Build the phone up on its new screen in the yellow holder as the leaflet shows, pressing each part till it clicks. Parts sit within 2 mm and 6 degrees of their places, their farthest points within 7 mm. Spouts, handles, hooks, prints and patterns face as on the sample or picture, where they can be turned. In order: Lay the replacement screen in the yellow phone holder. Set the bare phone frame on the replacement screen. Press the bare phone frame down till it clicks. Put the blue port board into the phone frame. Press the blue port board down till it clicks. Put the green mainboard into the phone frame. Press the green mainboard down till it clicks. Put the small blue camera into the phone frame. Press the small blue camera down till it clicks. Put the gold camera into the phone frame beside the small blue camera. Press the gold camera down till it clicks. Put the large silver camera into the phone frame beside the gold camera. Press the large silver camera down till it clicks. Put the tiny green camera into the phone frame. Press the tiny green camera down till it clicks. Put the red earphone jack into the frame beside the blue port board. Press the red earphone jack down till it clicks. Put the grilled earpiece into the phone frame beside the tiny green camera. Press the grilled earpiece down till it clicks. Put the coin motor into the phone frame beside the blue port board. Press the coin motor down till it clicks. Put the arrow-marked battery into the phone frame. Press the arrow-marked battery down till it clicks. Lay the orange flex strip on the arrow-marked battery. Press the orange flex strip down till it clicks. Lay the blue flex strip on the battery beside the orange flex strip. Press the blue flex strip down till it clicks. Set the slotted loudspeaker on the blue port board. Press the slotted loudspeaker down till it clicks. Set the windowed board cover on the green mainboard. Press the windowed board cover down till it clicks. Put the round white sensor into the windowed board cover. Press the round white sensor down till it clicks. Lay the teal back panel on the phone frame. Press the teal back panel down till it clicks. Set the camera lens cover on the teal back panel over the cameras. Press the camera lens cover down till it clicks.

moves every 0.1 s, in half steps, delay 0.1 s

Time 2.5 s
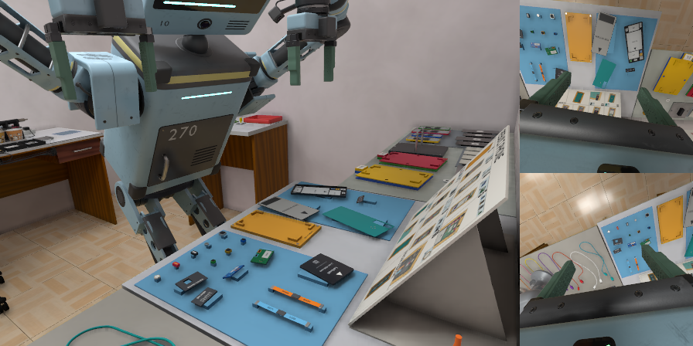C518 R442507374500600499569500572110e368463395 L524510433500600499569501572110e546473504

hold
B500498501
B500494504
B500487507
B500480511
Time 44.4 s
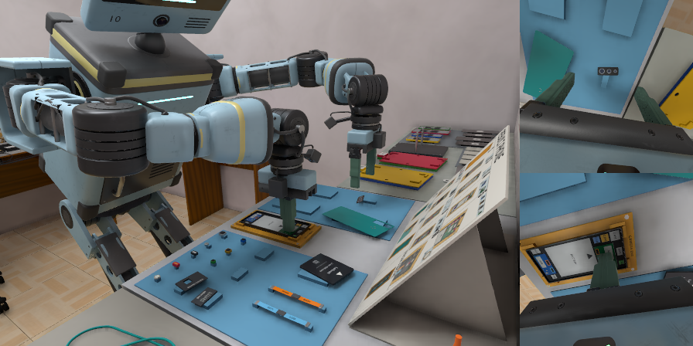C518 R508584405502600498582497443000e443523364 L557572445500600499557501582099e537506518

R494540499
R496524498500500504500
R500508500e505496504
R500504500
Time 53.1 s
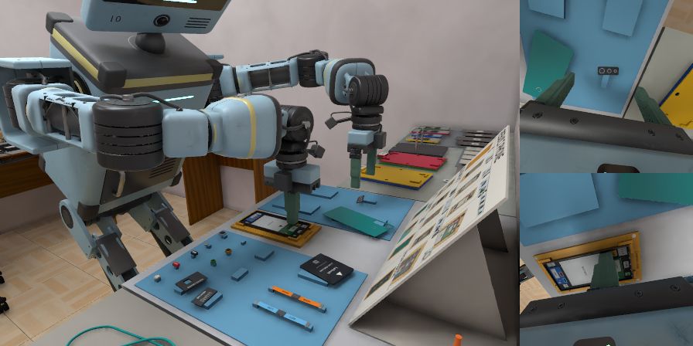C518 R511583412500600499581499442000e448522369 L557572445500600499557501582099e537506518

R487484489
R473484478500500500519
R457486466
R445490458e452486448
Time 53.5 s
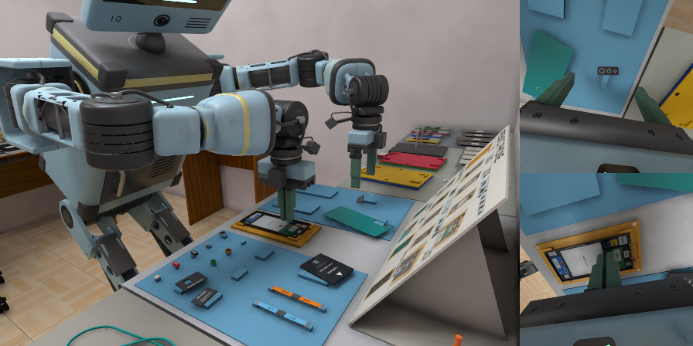C518 R505580408500600499582499442017e443521363 L558572445500600499557501582099e537506518

R436494449
R429496445499498502500
R428498443
R430502443
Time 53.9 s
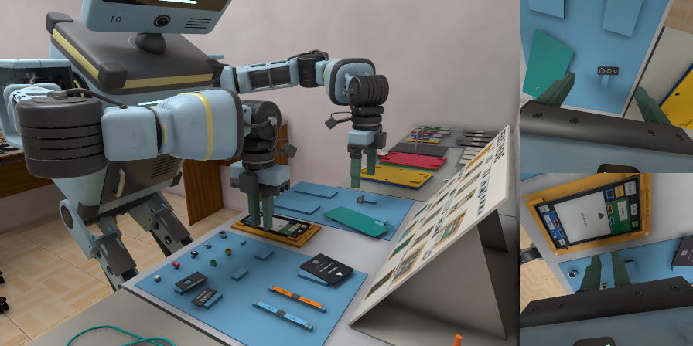C518 R492578398500600499582499443019e433519354 L557572445500600499557501582099e537506518

R436506449500500500500
R445508458e440496468
R462510473
R479510483
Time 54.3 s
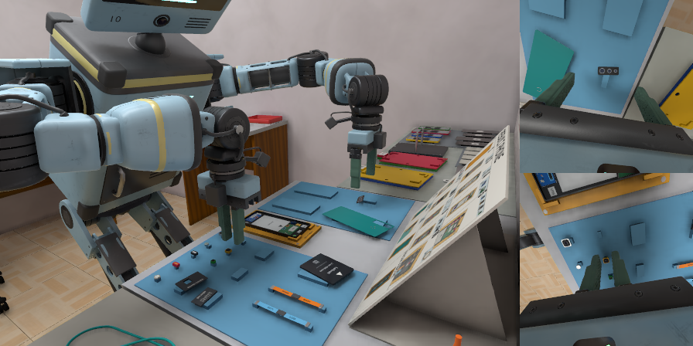C518 R479580388500600499582499443019e418519345 L557572445500600499557501582099e537506518

R490508493
hold
hold
R502508501
R504514502
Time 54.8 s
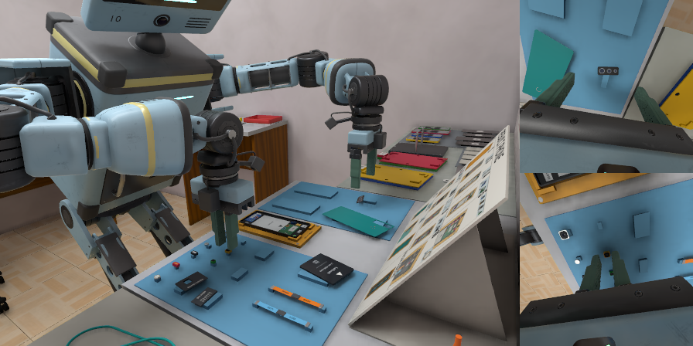C518 R477581386500600499582499443019e414520343 L557572445500600499557501582099e537506518

R502514501
R501510498
hold
R500502500
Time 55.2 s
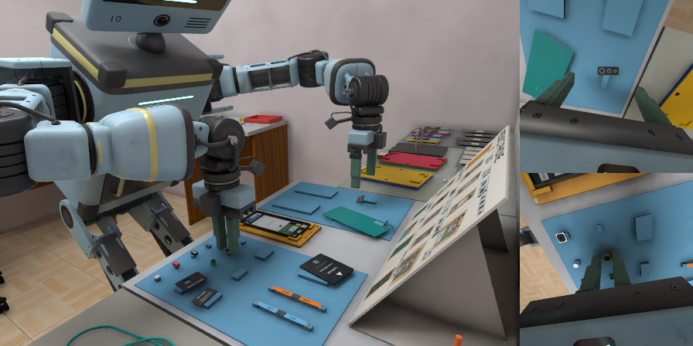C518 R477584386500600499582499443019e415521344 L558572445500600499557501582099e537506518

hold
R500500500500498500490
hold
hold
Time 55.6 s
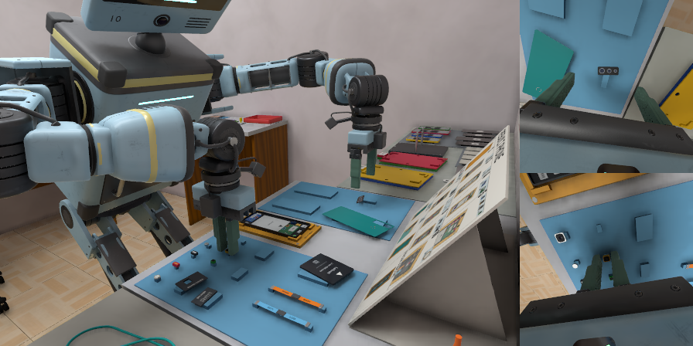C518 R477584386500600499583499444011e415521343 L557572445500600499557501582099e537506518

hold
hold
R500500500500500500497
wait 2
R500490500
R503480504
R514480511
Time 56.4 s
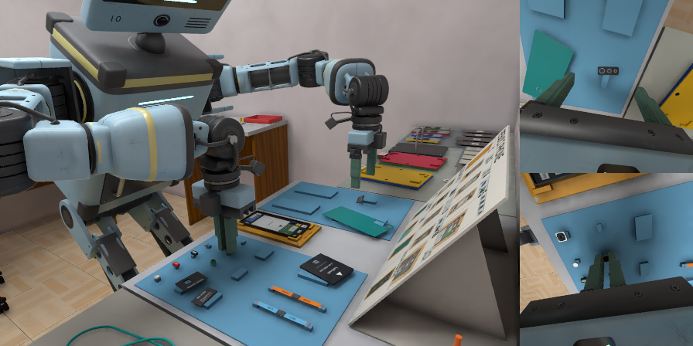C518 R477582386500600499582499443010e415520343 L557572445500600499557501582099e537506518

R530484521
R547488532
R560492541
R569496549e572494544
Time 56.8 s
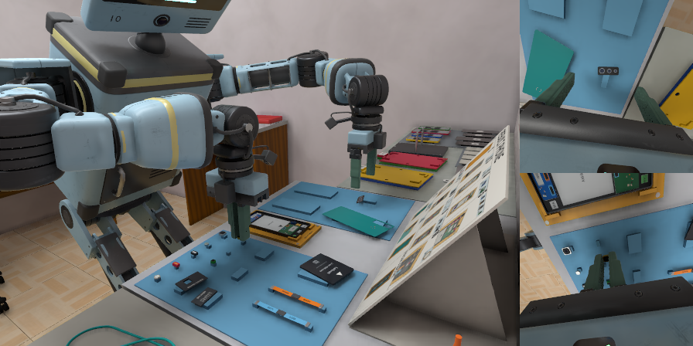C518 R485579391500600499583499443010e421520347 L557572445500600500557501582099e537506518

R577498553500502500500
R580498555
R576500555
R569506549
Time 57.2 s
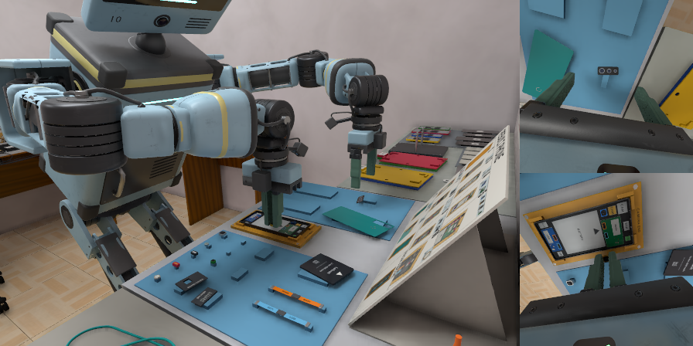C518 R502579403499600499582500443010e437520358 L558572445500600500557501582099e537506518

R560510541
R540512528
R522510515e518498522
R509506504
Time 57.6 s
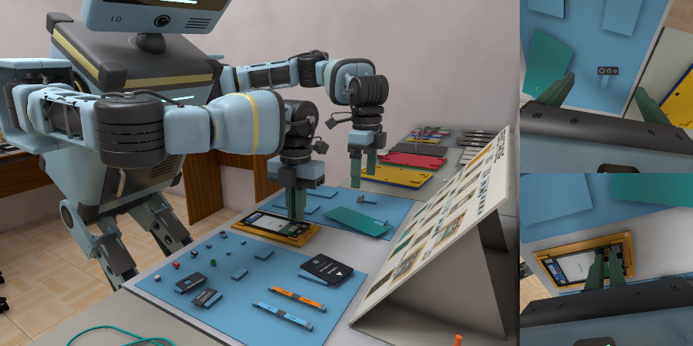C518 R513581411499600499582500443010e448521370 L558572445500600499557501582099e537506518

hold
hold
R500500500
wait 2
R500504500
R500508500
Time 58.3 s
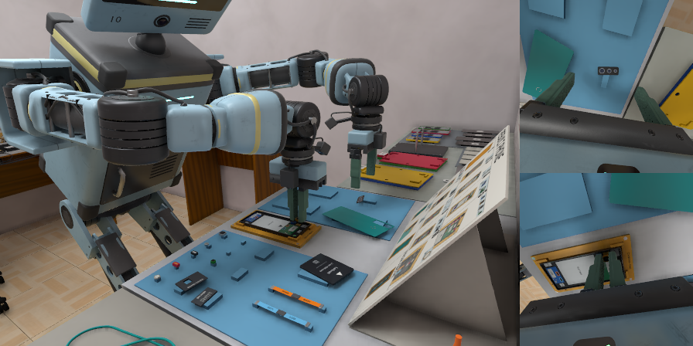C518 R514581411500600499582499443010e449521371 L557572445500600499557501582099e537506518

R500510500
R500508500
hold
R500500500500500500505
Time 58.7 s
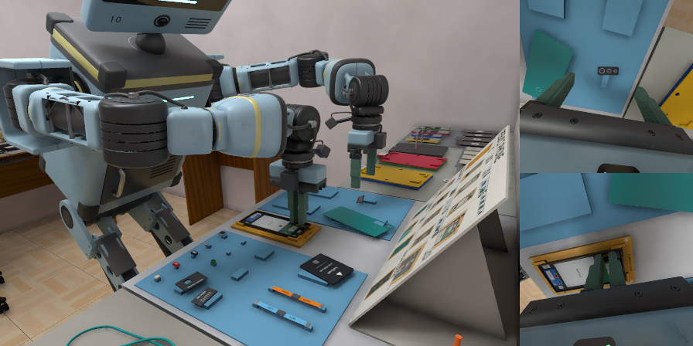C518 R514583411500600499582499443010e449522371 L557572445500600499557501582099e537506518

hold
hold
hold
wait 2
R501496498
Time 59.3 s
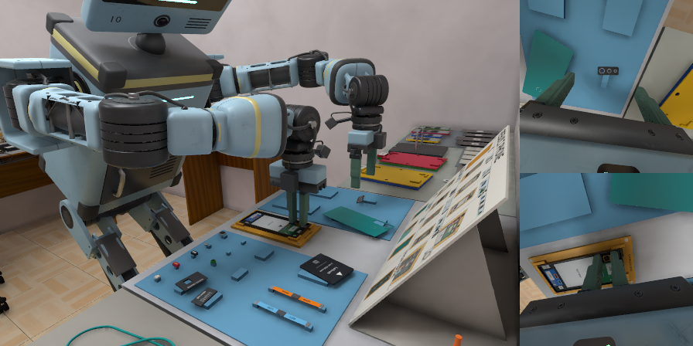C518 R514583411500600499582499443015e449522371 L557572445500600499557501582099e537506518

R501492498500500500485
R499494497
R497500496
R497506496
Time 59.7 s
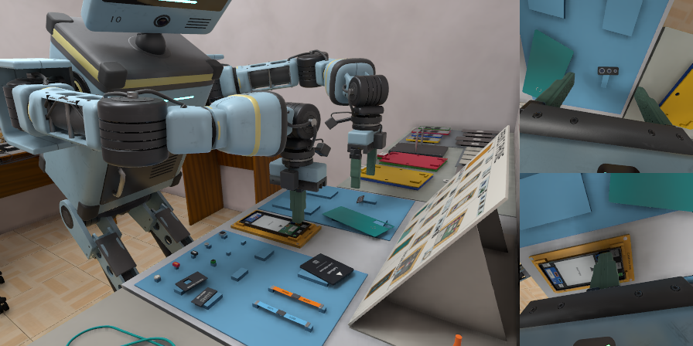C518 R514582410500600499582499443000e449521371 L557572445500600499557501582099e537506518

R498508499
R500506500
hold
hold
R499514502
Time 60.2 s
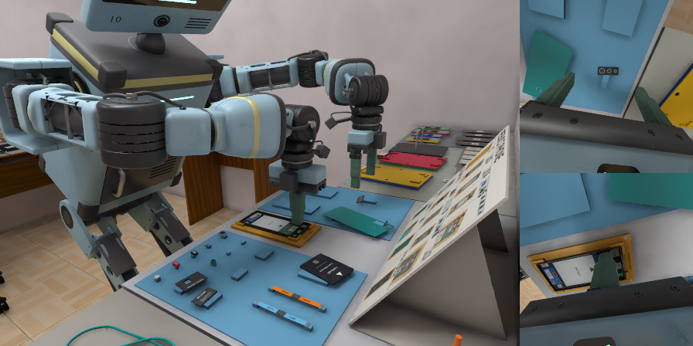C518 R513583410500600499582499443000e449522370 L557572445500600499557501582099e537506518

R497524501
R496532500
R494540499
R494542499
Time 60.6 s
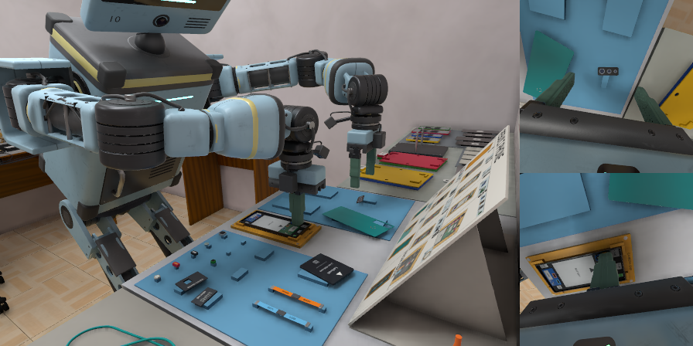C518 R513583410502600499582498443000e448523370 L557572445500600499557501582099e537506518

R494538499
R496524500
R500508500
R500504500
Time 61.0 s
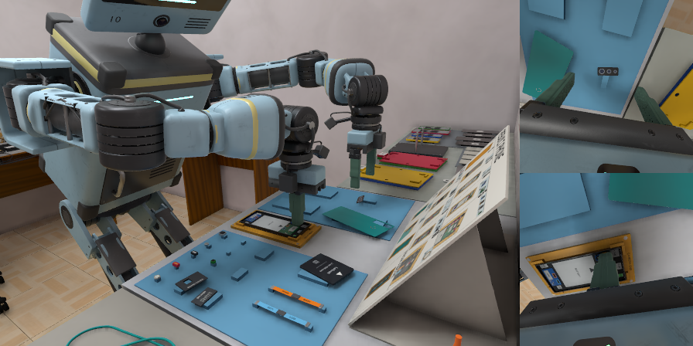C518 R513583410501600499582499443000e448523370 L557572445500600499557501582099e537506518

hold
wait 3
R500496500
R497488501500498500500
R489484499498488499500
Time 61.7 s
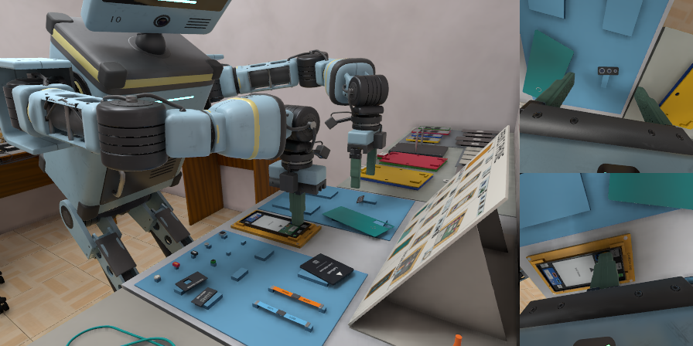C518 R513583410500600499582499443000e449523370 L557572445500600499557501582099e537506518

R479486497498474499521e488484483
R466490492500460500500e478484472
R455492491502450501500
R447494490502442501500
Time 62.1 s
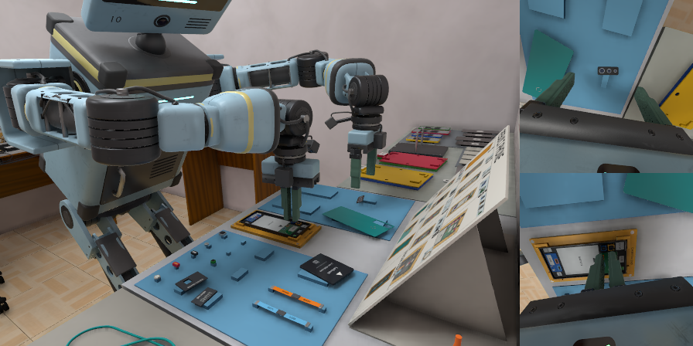C518 R509580409501600498591499458016e446520367 L558572445500600499557501582099e537506518

R443494490500438500500
R440496491500436500500
R440498491500436500500e463492466
R439500488499436502500
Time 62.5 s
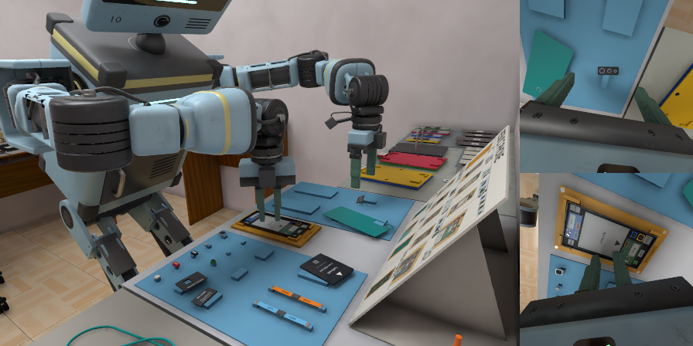C518 R495579407501600499600499509021e436519356 L557572445500600499557501582099e537506518

R439500488499434502500
R440502491499434502500
R443504490499438502500
R447506490499442502500e465496476
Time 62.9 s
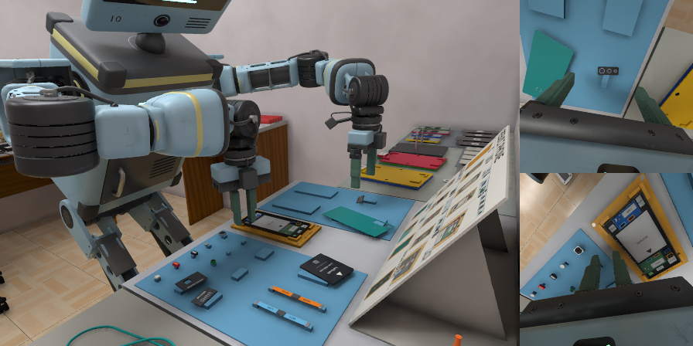C518 R482579405501600498583500555021e428518350 L557572445500600499557501582099e537506518

R455508491502448501500e468496480
R469510496502462501500
R483510498500474500500
R494506499
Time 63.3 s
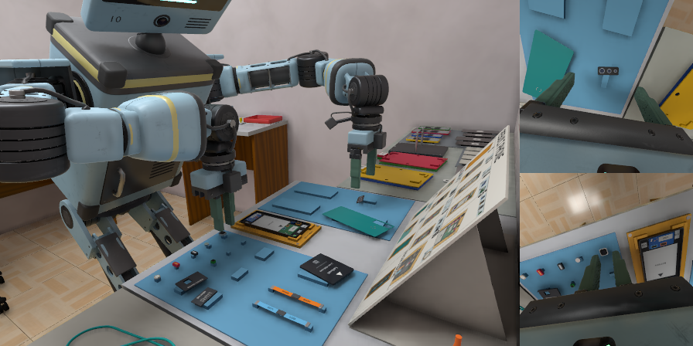C518 R473581404501600499560500580021e423518347 L557572445500600499557501582099e537506518

hold
hold
R500506500499500502500
R499514502
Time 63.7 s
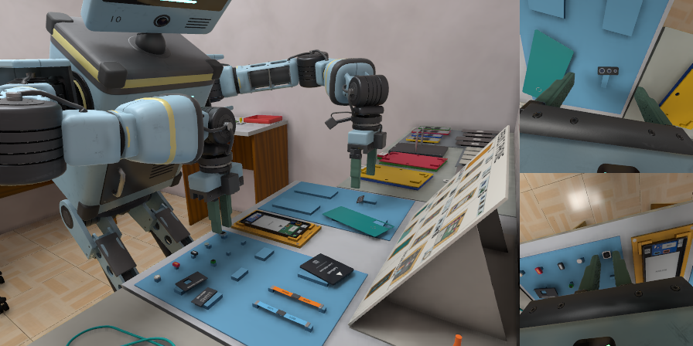C518 R473582404500600499557501582021e423519347 L557572445500600499557501582099e537506518

R499514502
R500510500
hold
R500502500
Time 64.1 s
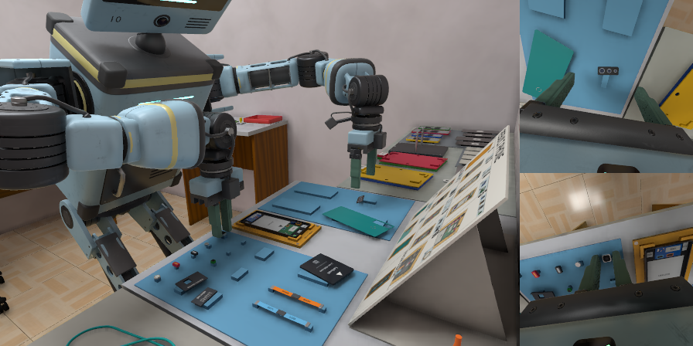C518 R473584404500600498557501582021e423520347 L557572445500600499557501582099e537506518

hold
R500500500500500500489
hold
hold
hold
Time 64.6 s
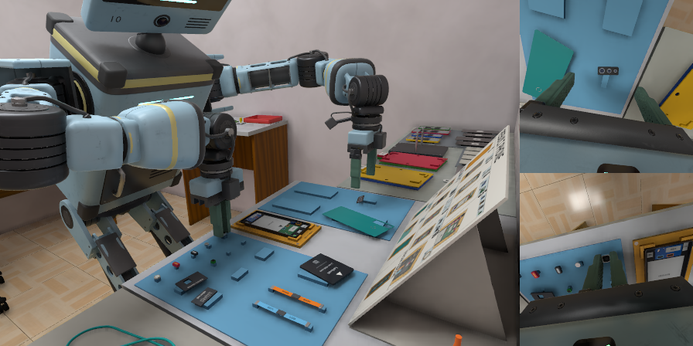C518 R473584404500600498557501582013e423520347 L557572445500600499557501582099e537506518

hold
R500500500500500500497
R500500500500500500497
R500500500500500500497
R500500500500500500497
R500498500500500500497
R500490500500500500497
R504482502500500500497
R519482503500500500497
R536484504500500500497
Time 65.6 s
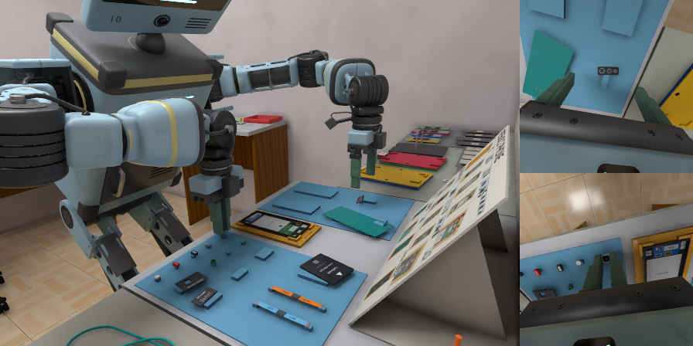C518 R473581404500600498557501582013e424519348 L557572445500600499557501582099e537506518

R557488506500500500497
R573492509500500500497
R586496511500500500497e556494541
R592498512500500500497e558494546
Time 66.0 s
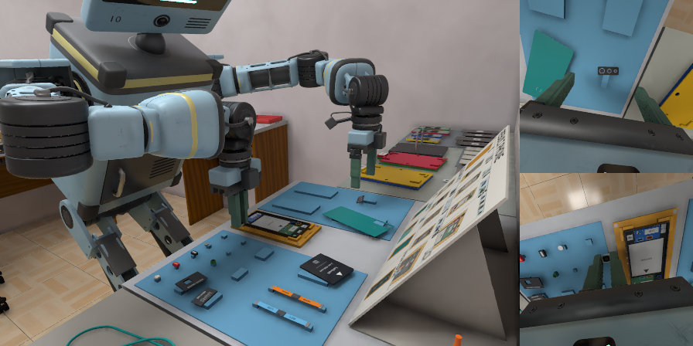C518 R487579405500600499557501582013e434518355 L557572445500600500557501582099e537506518

R597500512500500500497e559500553
R597504512501500498497e557504557
R584508510501500498497
R572510508498500499497
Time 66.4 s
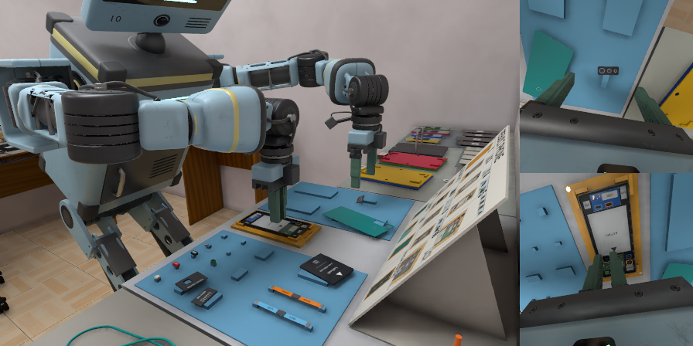C518 R507579408500600499557501582013e446518366 L558572445500600499557501582099e537506518

R551510505498500499497
R530512503501500498497
R511508501501500498497
R502502501499500497497
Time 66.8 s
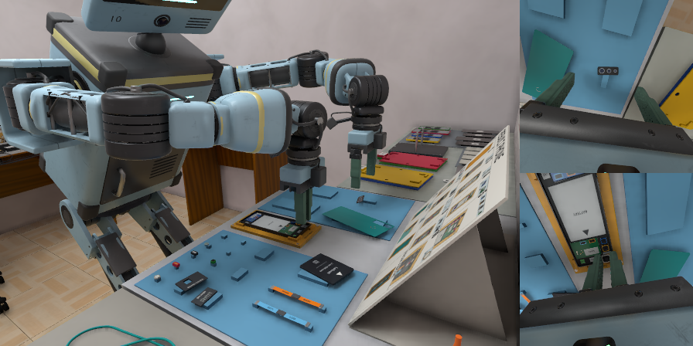C518 R517581408500600499557501582013e450520372 L558572445500600500557501582099e537506518

R500500500498500499497
R501500498500500500497
R500500500500500500497
R500500500500500500497
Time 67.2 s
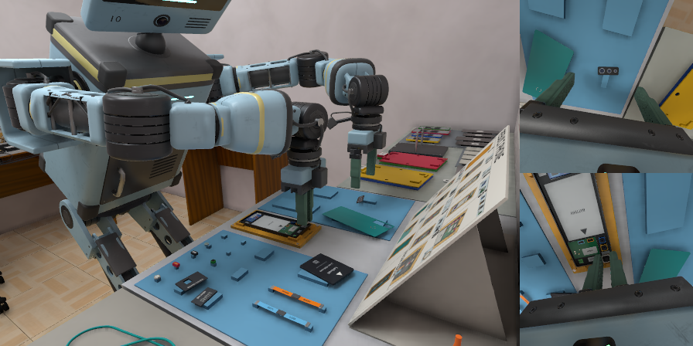C518 R517581408500600499557501582013e450520372 L557572445500600499557501582099e537506518

R500500500500500500497
R500504500500500500497
R500506500500500500497
R500508500500502500497
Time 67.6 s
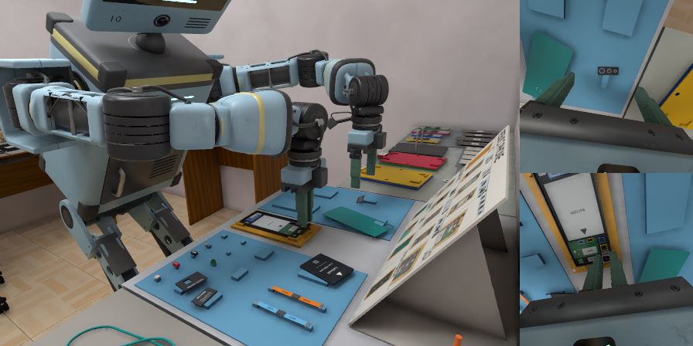C518 R517582408500600498557501582013e450520372 L557572445500600499557501582099e537506518

R500506500501502498497
R500504500500500500506
R500500500500500500510
R500500500500500500504
